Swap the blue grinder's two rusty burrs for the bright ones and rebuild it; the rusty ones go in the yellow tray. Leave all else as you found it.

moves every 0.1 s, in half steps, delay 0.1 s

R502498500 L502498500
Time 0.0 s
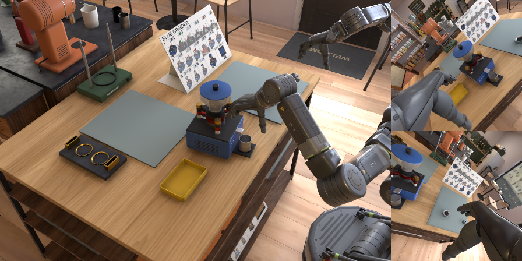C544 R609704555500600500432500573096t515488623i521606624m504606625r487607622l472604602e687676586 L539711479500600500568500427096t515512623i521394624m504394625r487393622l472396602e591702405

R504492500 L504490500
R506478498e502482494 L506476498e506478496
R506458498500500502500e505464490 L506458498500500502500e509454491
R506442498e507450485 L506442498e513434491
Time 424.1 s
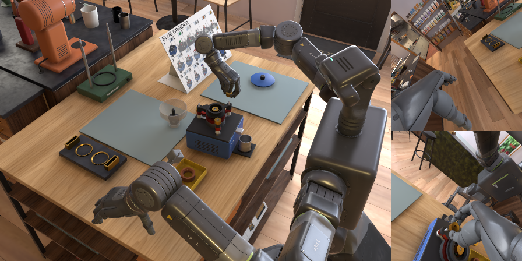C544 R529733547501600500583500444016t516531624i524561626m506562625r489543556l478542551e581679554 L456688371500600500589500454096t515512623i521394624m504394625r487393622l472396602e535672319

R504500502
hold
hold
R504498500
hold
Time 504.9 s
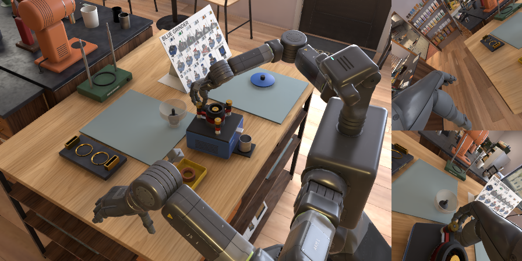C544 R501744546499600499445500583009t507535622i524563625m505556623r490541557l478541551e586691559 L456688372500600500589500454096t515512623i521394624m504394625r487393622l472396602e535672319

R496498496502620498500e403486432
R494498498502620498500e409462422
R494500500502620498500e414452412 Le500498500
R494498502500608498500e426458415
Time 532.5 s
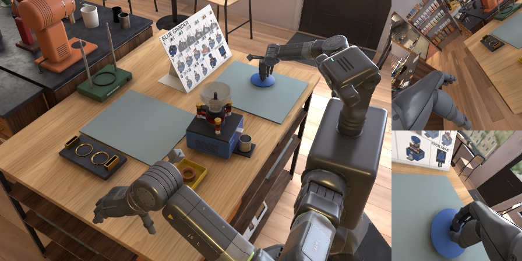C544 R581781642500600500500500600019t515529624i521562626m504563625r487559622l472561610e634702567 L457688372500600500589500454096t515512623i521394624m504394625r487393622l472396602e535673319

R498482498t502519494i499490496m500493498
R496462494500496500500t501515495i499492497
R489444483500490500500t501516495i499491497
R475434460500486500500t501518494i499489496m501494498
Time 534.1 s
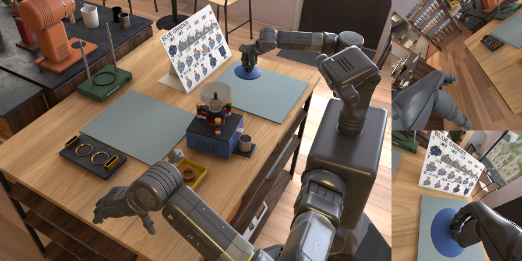C544 R554739598500600500462500592014t515532623i522562625m504562625r487557622l472559610e642696565 L457688371500600500589500454096t515512623i521394624m504394625r487393622l472396602e535673319

R449434419500480498500e458468505
R449434419498480500500
R449434419498480500500
R448438417498480500500
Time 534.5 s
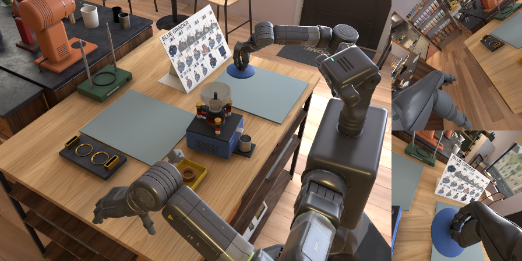C544 R543724580500600500448500585014t515532623i522562625m504562625r487557622l472559610e633688566 L456688371500600500589500454096t515512623i521394624m504394625r487393622l472396602e535673319

R444440414500480500500
R444450412500480500500
R442458408500480500500e435456490
R442470406498480500500e435456486
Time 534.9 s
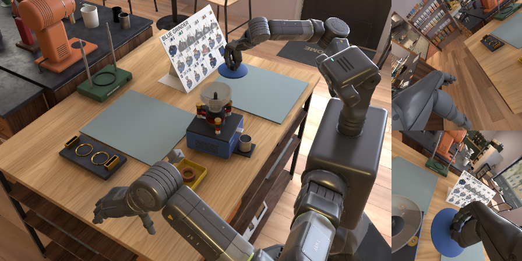C544 R533714565500600500438500579014t515532623i522562625m504562625r487557622l472559610e624682566 L456688371500600500589500454096t515512623i521394624m504394625r487393622l472396602e535673319

R439476404498480500500
R444484412500482500500
R451486423500484500500
R462490440500488500500
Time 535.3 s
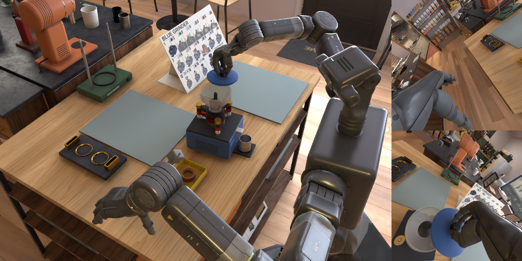C544 R521709546500600500428500570014t515532623i522562625m504562625r487557622l472559610e610674563 L456688371500600500589500454096t515512623i521394624m504394625r487393622l472396602e535673319

R473492458498490502500
R489496479t503523491m500490495
R498498494
hold
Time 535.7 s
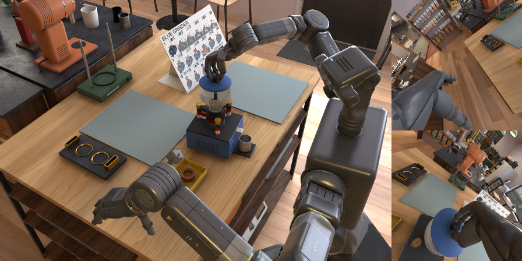C544 R515708537500600500424500564014t516532623i522562625m504561625r487557622l472559610e603672560 L456688371500600500589500454096t515512623i521394624m504394625r487393622l472396602e535673319

R502498502500500500500
hold
R502506502
R504520506498500498500e506504504
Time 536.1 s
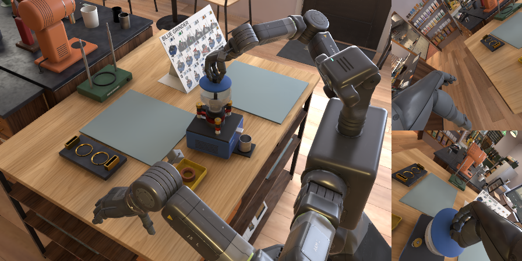C544 R515708537500600500424500564014t516532623i522562625m504561625r487557622l472559610e602672560 L456688371500600500589500454096t515512623i521394624m504394625r487393622l472396602e535673319

R505532508e506510506
R504534506e506510506
R502532504
R502526502t501522492
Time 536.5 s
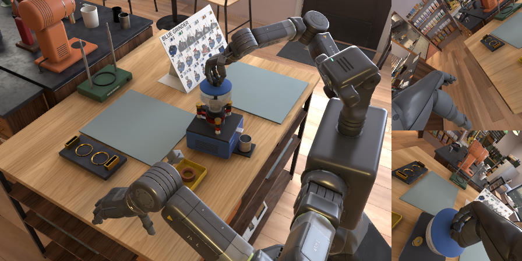C544 R516714537501600499423501564014t517532623i522561625m504561625r487557622l472559610e603674561 L456688371500600500589500454096t515512623i521394624m504394625r487393622l472396602e535673319

R502518502
R502510502
hold
R502500502498500500500
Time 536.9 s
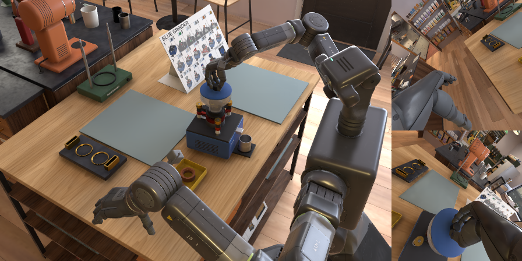C544 R516718537501600499423501564014t516532624i522561625m504560624r487557622l472559610e603675562 L456688371500600500589500454096t515512623i521394624m504394625r487393622l472396602e535673319

hold
Rt500517494i498490496m501493497
Rt500506498i499497499m500498499
R502500502500498500500t500499500i500501500m500501500r500501500l500501500
Rt500499500i501501500m500501500r500502500l500502500
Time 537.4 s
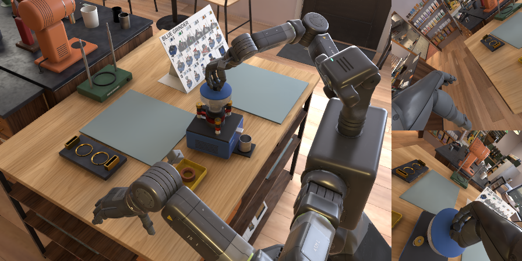C544 R516718537500600499423501564015t516531624i521561625m504561624r487557622l472559610e603675562 L456688371500600500589500454096t515512623i521394624m504394625r487393622l472396602e535673319

R502500502500500500500t500499500i501502500m500502500r500503500l500503500
R500492502t500498500i500502500m500502500r500503500l500503500
R500482502t500495500i500506500m500506500r500507500l500507500
R500470502t499493500i499509500m500508500r500511500l499512500
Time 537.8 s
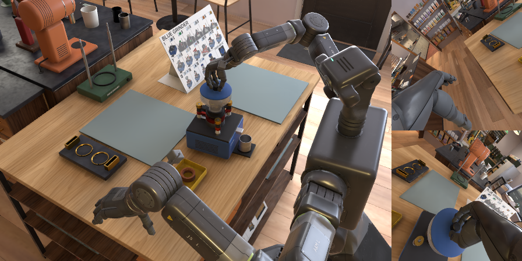C544 R516717537501600499423501564020t516529624i522564625m503564624r487560622l472562610e603675562 L456688371500600500589500454096t515512623i521394624m504394625r487393622l472396602e535673319

R504462500i499506500r500510500l500510500
R512450495m500503501
R521436491t499499501l501502500
R541432483
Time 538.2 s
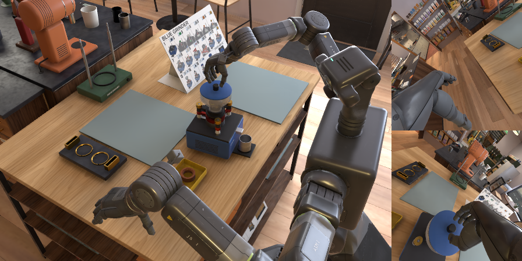C544 R516710537500600499423501564033t516523624i521571625m503571625r487571622l472573610e604673561 L456688371500600500589500454096t515512623i521394624m504394625r487393622l472396602e535673319

R557438476502500500500m501500500e532472494
R560448474e536474496
R555456476
R541466481500500500500
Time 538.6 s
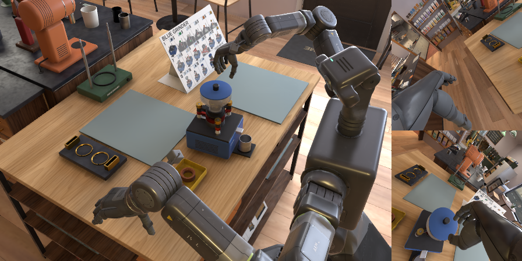C544 R527697532500600500423500564034t515522625i521571625m504571625r487572622l472574610e610667560 L456688371500600500589500454096t515512623i521394624m504394625r487393622l472396602e535673319

R529476488
R516486495
hold
hold
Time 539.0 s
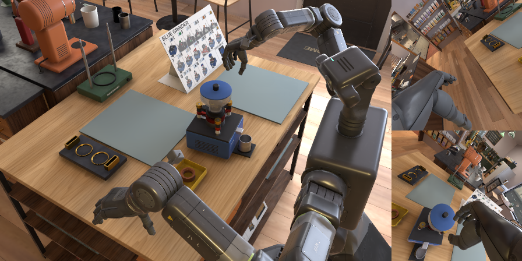C544 R532693529500600500423500564034t515522625i521571625m504571625r487572622l472574610e612666560 L456688371500600500589500454096t515512623i521394624m504394625r487393622l472396602e535673319

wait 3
R500500504
hold
hold
R502500504
hold
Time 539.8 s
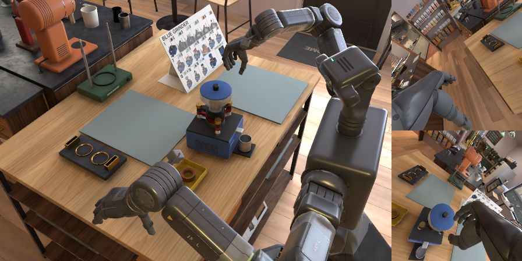C544 R532693530500600500423500564034t515522625i521571625m504571625r487572622l472574610e612666560 L456688371500600500589500454096t515512623i521394624m504394625r487393622l472396602e535673319

hold
hold
hold
hold
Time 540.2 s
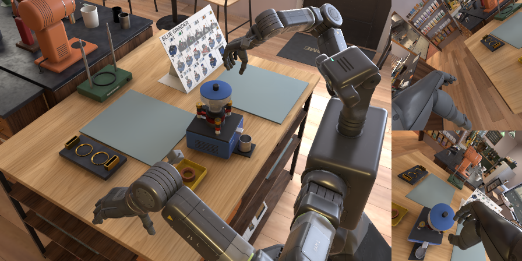C544 R532693530500600500423500564034t515522625i521571625m504571625r487572622l472574610e613666560 L456688371500600500589500454096t515512623i521394624m504394625r487393622l472396602e535673319

hold
hold
hold
hold
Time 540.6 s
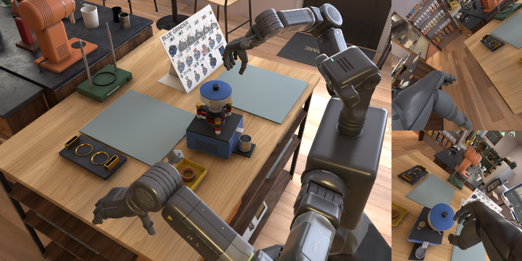C544 R532693530500600500423500564034t515522625i521571625m504571625r487572622l472574610e613666560 L456688371500600500589500454096t515512623i521394624m504394625r487393622l472396602e535673319

done
